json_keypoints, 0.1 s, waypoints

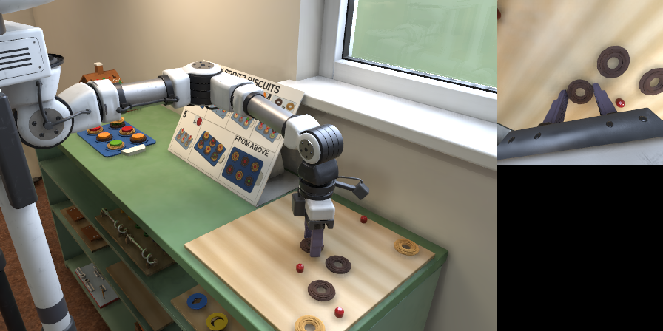R 532 -457 24, 1 -1 -100, -72 -69 0, 47. Camera -80 -787 560, 69 56 -46, 64 -77 0
{"arm": {"points": [531.6, -456.4, 144.0, 556.6, -434.1, 24.0, 508.2, -480.6, 24.0]}}

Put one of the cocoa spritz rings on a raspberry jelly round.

{"arm": {"points": [531.6, -456.2, 153.9, 555.7, -434.9, 33.9, 509.3, -479.4, 33.9]}}
